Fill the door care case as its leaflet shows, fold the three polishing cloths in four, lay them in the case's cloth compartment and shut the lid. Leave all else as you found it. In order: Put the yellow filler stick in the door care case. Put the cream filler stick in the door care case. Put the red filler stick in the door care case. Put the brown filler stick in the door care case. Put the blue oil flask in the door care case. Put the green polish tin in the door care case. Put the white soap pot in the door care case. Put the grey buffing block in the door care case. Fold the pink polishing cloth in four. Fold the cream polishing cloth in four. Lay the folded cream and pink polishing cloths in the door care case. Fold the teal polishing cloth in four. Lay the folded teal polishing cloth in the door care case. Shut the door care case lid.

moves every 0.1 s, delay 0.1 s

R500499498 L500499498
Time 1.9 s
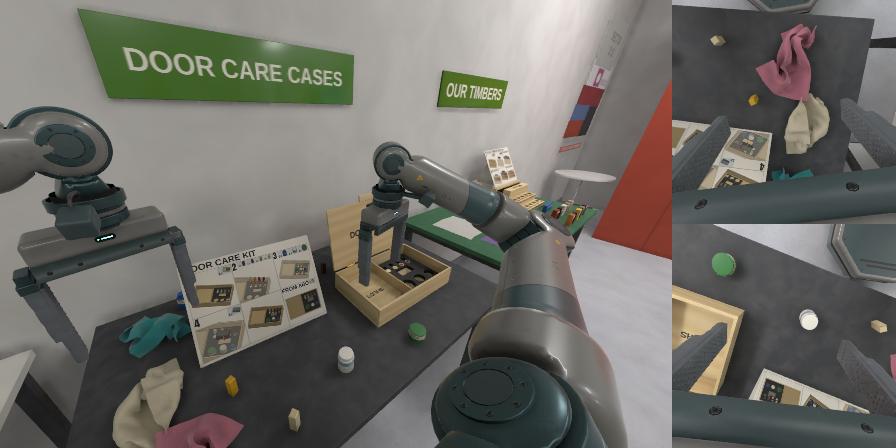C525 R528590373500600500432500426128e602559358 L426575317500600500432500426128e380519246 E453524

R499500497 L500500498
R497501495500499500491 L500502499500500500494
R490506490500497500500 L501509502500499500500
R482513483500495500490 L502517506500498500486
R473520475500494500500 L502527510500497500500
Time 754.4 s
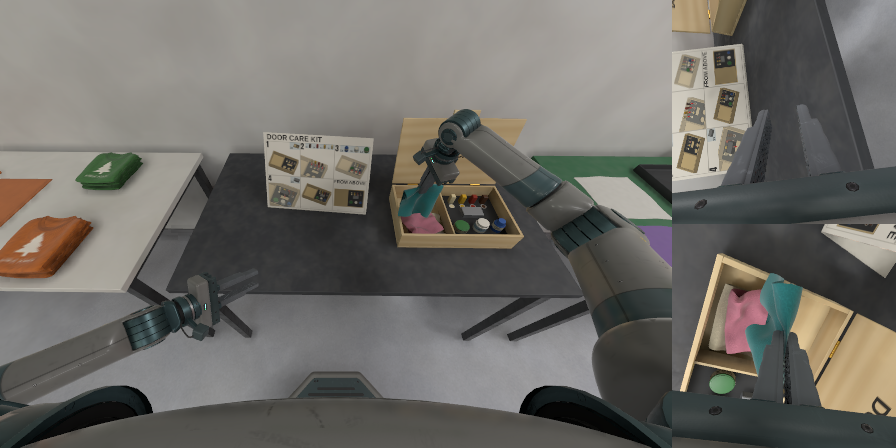C553 R573643397499597524479476595003e622592312 L440666328557550565493582443031e344599230 E500552

R526504526506515503500
R522507525505512503500
R516510523505509502500
R510513521505505501500
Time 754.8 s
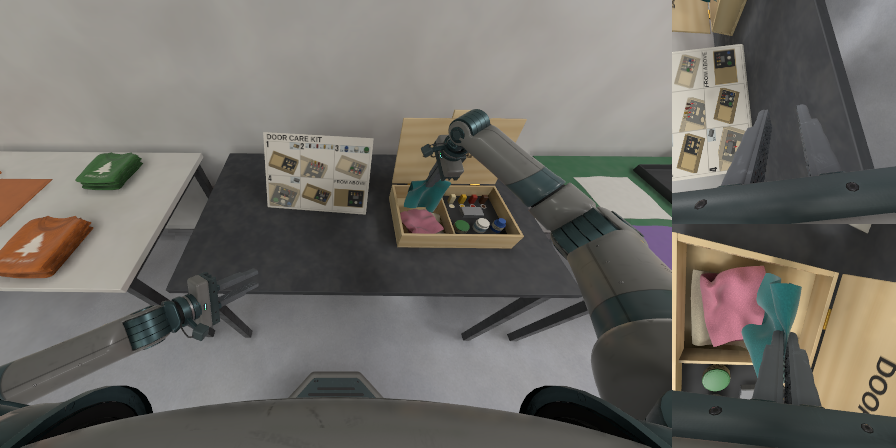C553 R582644407500595530497470595003e621593312 L440665328557550565493582443031e344599230 E500552

R506515520505502500500
R503514518505500500500
R503512515504500500500
R502508510503500500500
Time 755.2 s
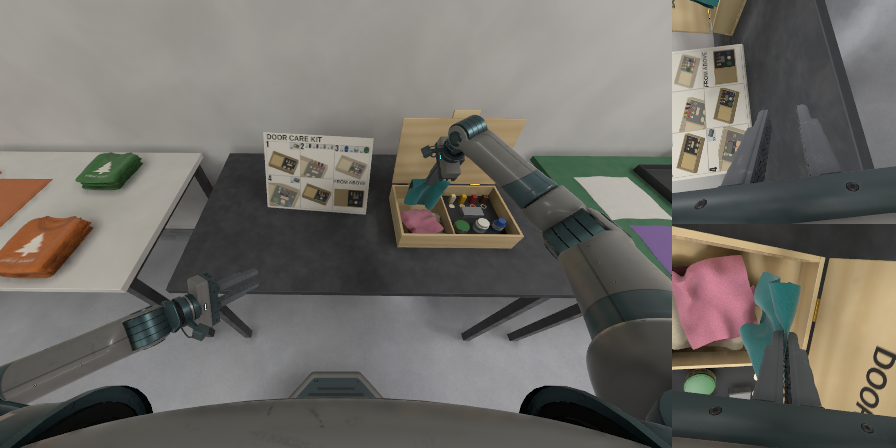C553 R585650414500594535501465594003e619595313 L440666328557550565493582443031e344599230 E500552

R501504505
R501501502
R501500500501500500500
hold
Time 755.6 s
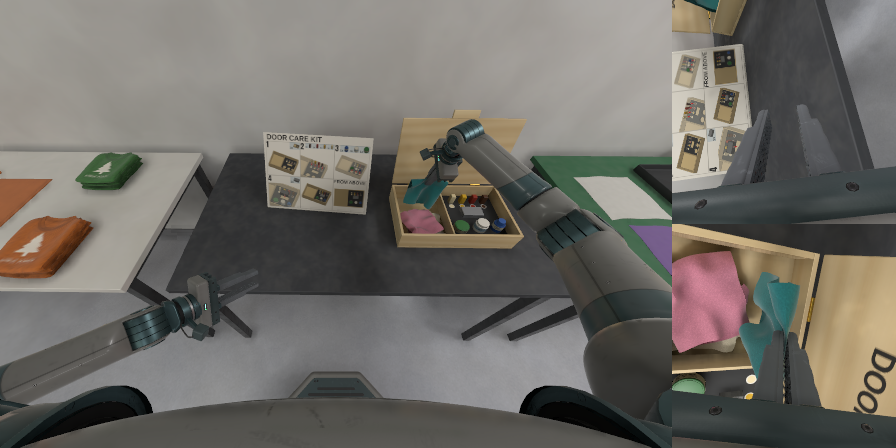C553 R585652417500593537501463593003e617596313 L440666328557550565493582443031e344599230 E500552

hold
R500498499
hold
hold
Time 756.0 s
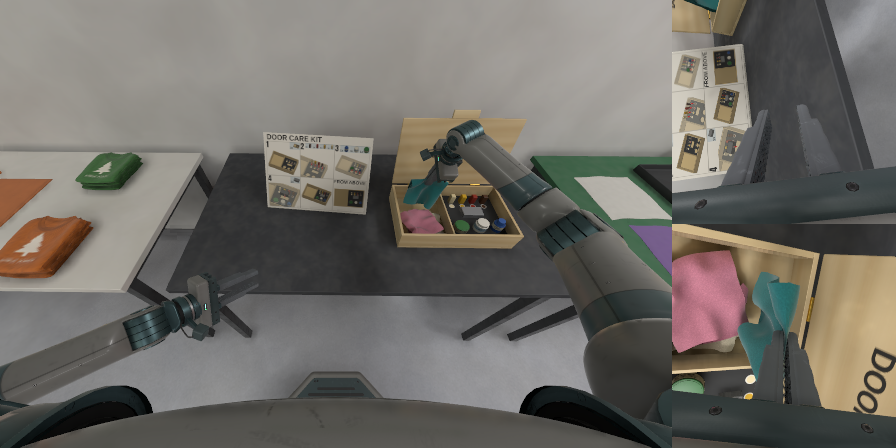C553 R586652417500593537501463593003e617596313 L440666328557550565493582443031e344599230 E500552

hold
hold
R500498499
hold
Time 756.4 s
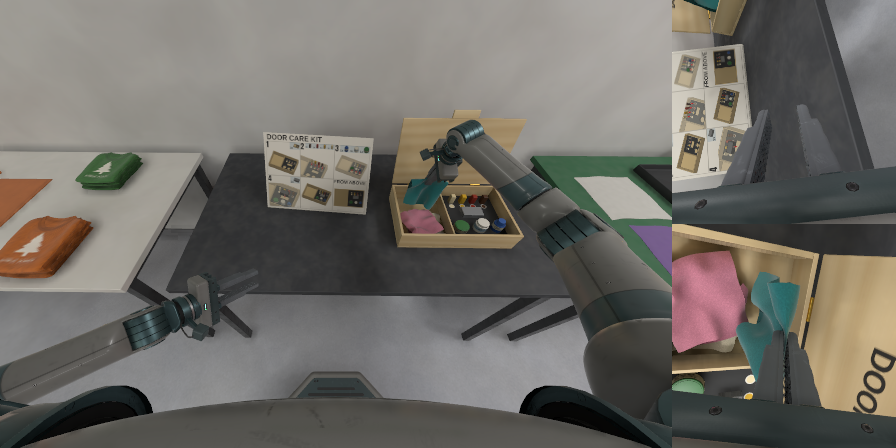C553 R585652417500593537501463593003e617596313 L440666328557550565493582443031e344599230 E500552

hold
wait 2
R500500496501500500500
R500501493502500500500
R500502487504501500500
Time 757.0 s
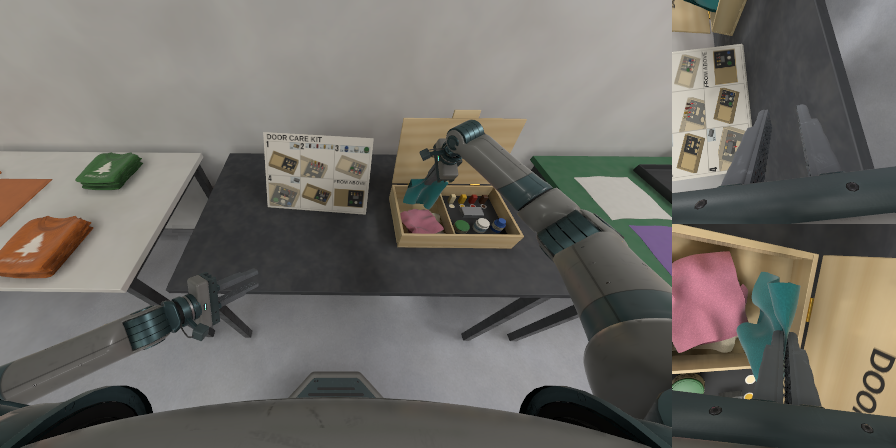C553 R585652416500593538501462593003e618596313 L440666328557550565493582443031e344599230 E500552

R500503483506500500500
R500505479508500500500
R500506478509500501500
R500507478509500501500
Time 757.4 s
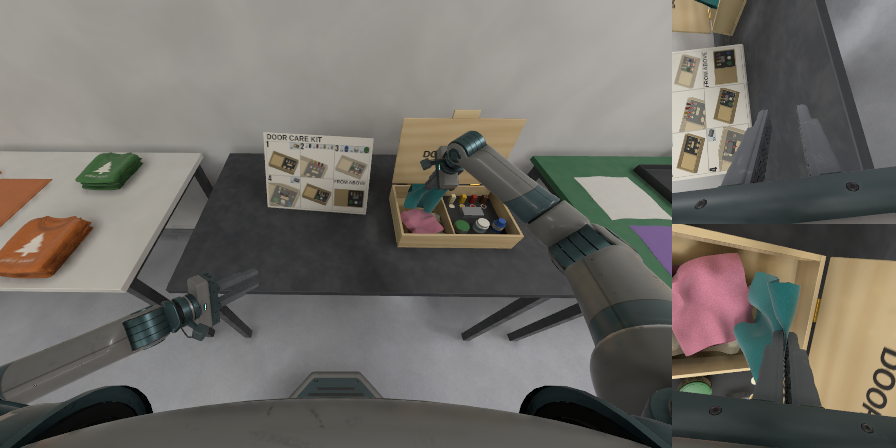C553 R585653411501590544501456590003e622600307 L440665328557550565493582443031e344599230 E500552

R500507478509500500500
R500508478509500500500
R500508479509500500500
R500509480510500500500
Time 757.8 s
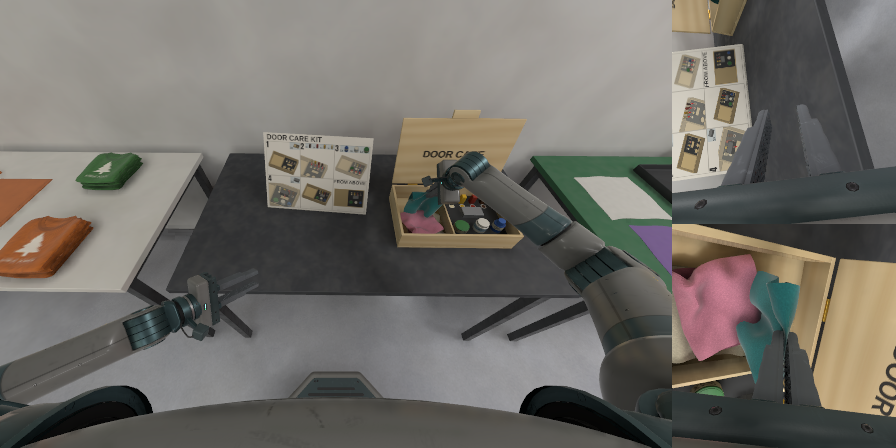C553 R585656404501584554501446584003e629604297 L440665328557550565493582443031e344599230 E500552

R500510481510500500500
R499511481510500500500
R500511482510500500500e510510474
R500512483510500500500
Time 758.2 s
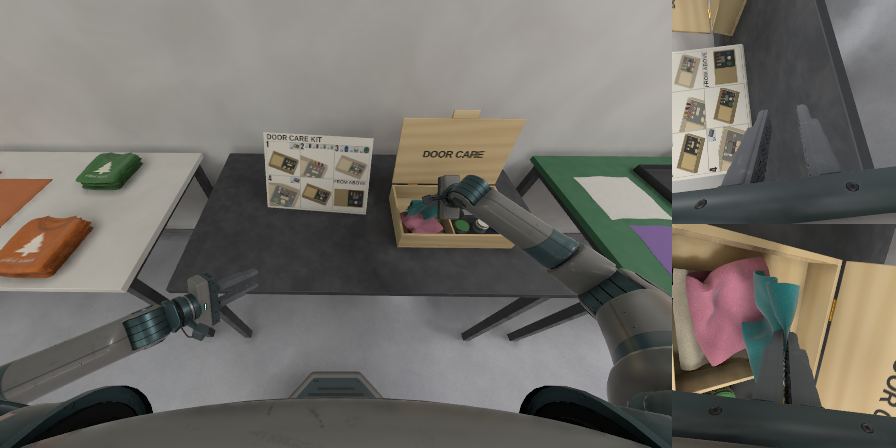C552 R585660398501578563501437578003e633609288 L440665328557550565493582443031e344599231 E500552

R500513484509500500500
R499514485508499500500
R500514487508500500500
R500515487507500500500
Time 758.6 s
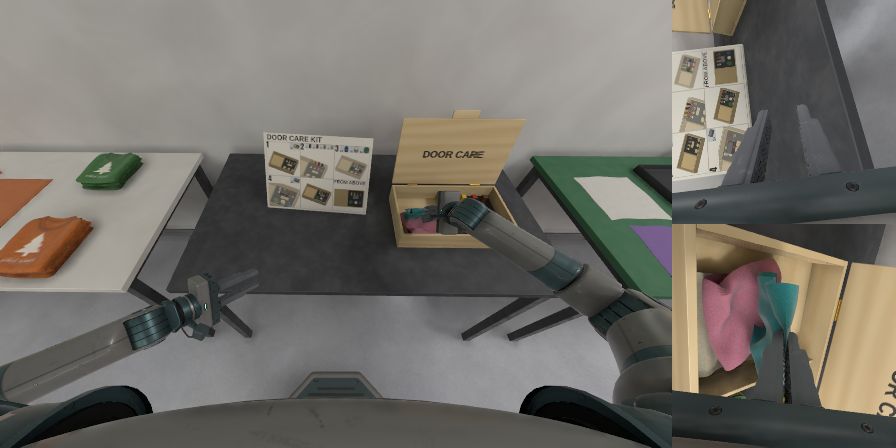C552 R585665393501571570501430571003e636613279 L440666328557550565493582443031e344599231 E500552

R500515488507500500500
R500514490507500500500
R500514491506500500500
R500513493505500500500
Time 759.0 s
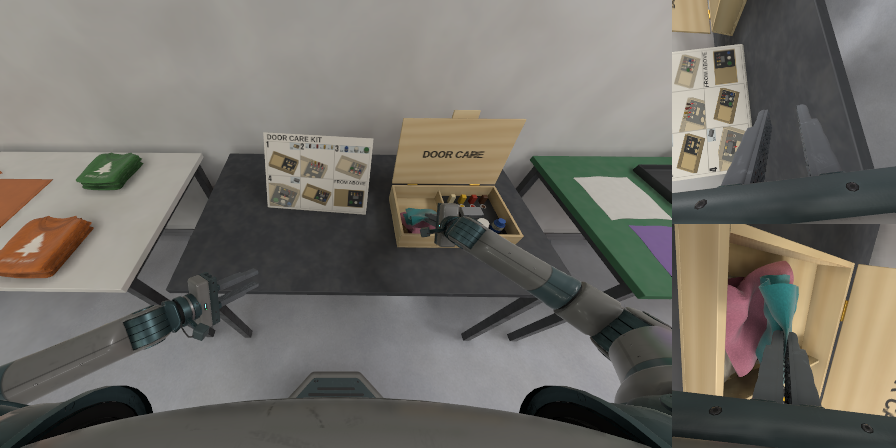C552 R585670390501565576501424565003e636617272 L440666328557550565493582443031e344599231 E500552

R500512494504500500500
R500509496
R500506497502500500500e499502498
Re501500500
